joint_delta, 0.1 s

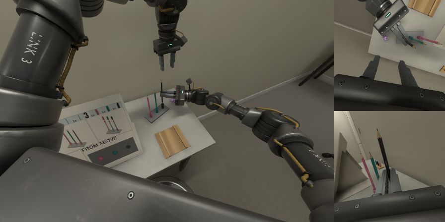R joints 67 11 -87 71 -7 38 -117, 554 154 131, -15 99 1, 99 15 1, 7. L joints 126 3 -133 66 -67 49 -165, 623 144 255, -1 -1 -100, -71 70 0, 46. Torso joints 611. Base. Head 14 52. Camera 123 19 550, 60 15 -78, 25 -97 0

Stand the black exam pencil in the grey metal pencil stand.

R496498497492502505496493 B500500500
